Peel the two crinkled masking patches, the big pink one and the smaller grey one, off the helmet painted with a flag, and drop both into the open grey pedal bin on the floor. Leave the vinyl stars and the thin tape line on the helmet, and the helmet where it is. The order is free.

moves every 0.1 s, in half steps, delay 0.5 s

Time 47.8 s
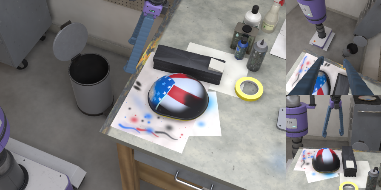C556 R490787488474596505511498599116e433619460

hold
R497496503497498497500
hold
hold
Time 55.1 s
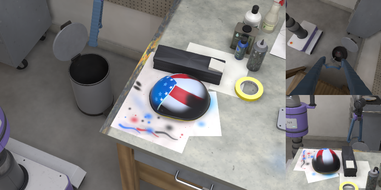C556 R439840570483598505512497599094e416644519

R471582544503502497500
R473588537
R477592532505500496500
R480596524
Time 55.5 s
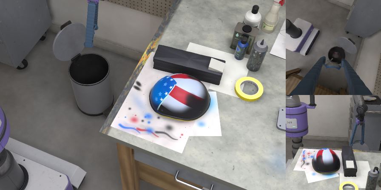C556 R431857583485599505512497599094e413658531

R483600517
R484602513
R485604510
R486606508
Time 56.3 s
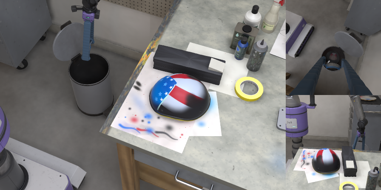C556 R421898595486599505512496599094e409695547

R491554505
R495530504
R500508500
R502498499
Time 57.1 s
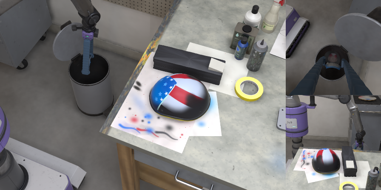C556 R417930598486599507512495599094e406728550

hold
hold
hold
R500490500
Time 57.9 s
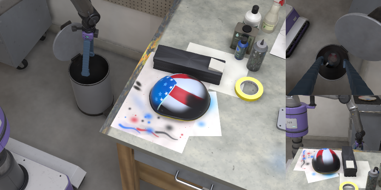C556 R417930597487599507512494599117e406728550

R514392492497500503500
R514390492
R514390492
R514390492
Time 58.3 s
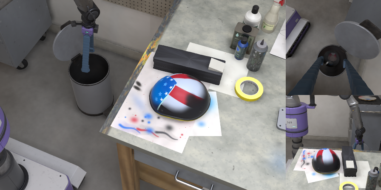C556 R419917596487599508512493599117e408717550

R514390492
R514392492
R514392492
R514392492
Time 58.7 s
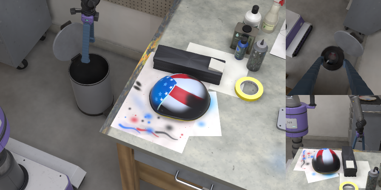C556 R422894595487599509512493599117e409695547

R515392493
R512400493
R506436495
hold
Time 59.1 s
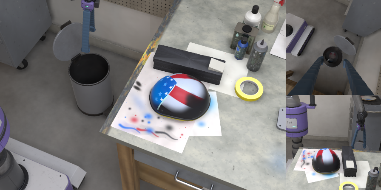C556 R426871593487599509512493599117e409674541

hold
hold
R500496500
hold
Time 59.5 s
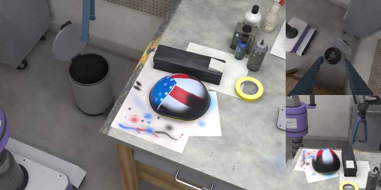C556 R429849592487599509512493599117e407656534

R502498499
hold
R500498500
hold
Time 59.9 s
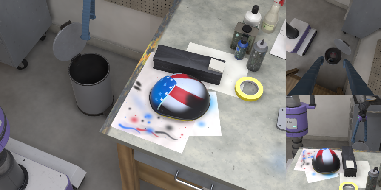C556 R428848591486599507512494599117e407654534

hold
hold
hold
hold
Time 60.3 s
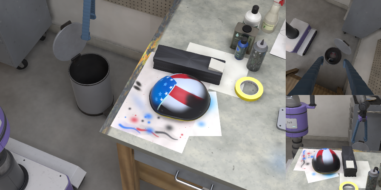C556 R429848591486599507512494599117e407655534

hold
hold
hold
hold
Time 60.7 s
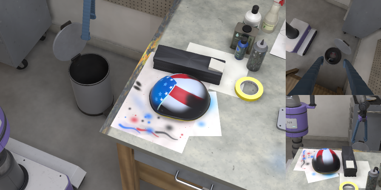C556 R429848591486599507512494599117e407655534

hold
hold
hold
hold
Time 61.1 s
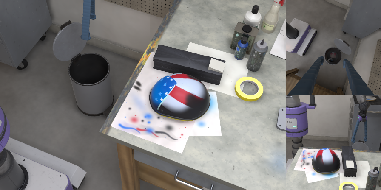C556 R429848591486599507512494599117e407655534

done
